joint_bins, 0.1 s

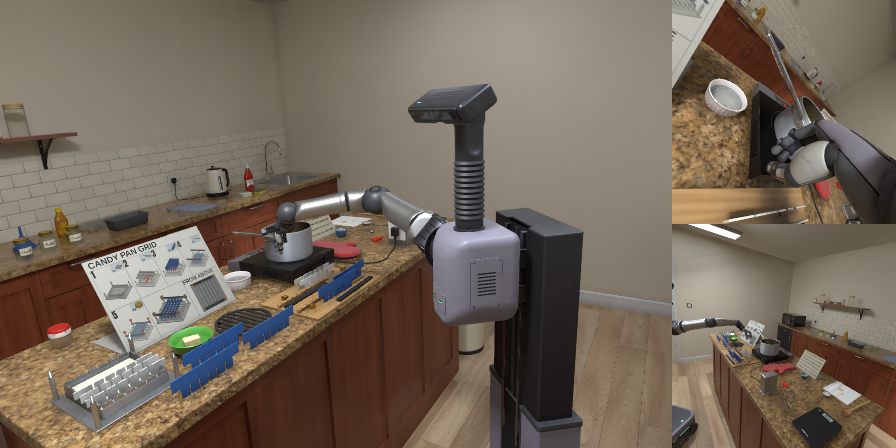R joints 132 67 34 65 -115 -65 78, 504 -612 165, 5 -16 -99, 25 -95 17, 8, tips 13 29 104, 20 50 105, 5 50 105, -8 34 55. Torso joints 828. Base. Camera 434 962 657, -8 -96 -26, -99 11 -8

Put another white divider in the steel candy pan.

145 150 125 139 120 135 102 29 128 128 128 128 128 128 128 128 128 128 128 128 128 128 128 128
